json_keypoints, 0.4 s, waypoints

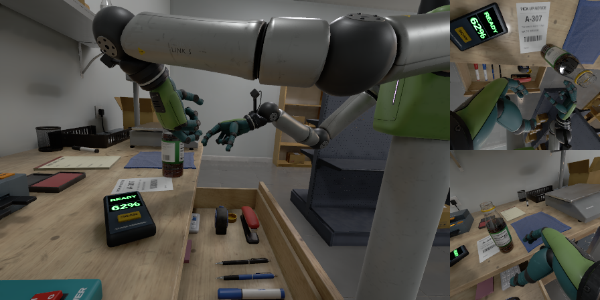R 607 139 249, 23 70 -68, 96 -26 6, 85, tips 15 -4 125, 23 94 127, 6 98 125, -10 40 66, -21 39 60. L 586 322 347, -32 -94 -13, -3 -12 99, 58, tips 15 -11 124, 24 -83 126, 6 -83 126, -10 -40 66, -22 -39 60. Camera 352 763 376, 33 -92 -21, -94 -35 6
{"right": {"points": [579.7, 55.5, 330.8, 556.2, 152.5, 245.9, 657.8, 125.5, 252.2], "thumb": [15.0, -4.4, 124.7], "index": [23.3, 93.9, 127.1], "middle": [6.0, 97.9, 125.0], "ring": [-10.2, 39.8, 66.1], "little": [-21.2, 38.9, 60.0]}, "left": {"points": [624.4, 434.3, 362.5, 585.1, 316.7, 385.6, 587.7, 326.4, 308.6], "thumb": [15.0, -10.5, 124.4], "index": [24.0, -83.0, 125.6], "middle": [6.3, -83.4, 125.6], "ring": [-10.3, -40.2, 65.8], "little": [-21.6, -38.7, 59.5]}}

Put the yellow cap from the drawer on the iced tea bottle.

{"right": {"points": [563.4, 89.8, 315.0, 540.6, 161.1, 211.5, 624.0, 136.2, 212.7], "thumb": [15.2, 7.2, 124.5], "index": [23.4, 88.1, 125.3], "middle": [6.0, 89.3, 125.1], "ring": [-10.3, 39.9, 65.9], "little": [-20.9, 38.9, 59.8]}, "left": {"points": [624.4, 434.3, 362.5, 585.1, 316.7, 385.7, 587.7, 326.4, 308.5], "thumb": [15.0, -10.4, 124.4], "index": [23.9, -83.2, 125.6], "middle": [6.3, -83.6, 125.6], "little": [-21.0, -38.9, 58.9]}}
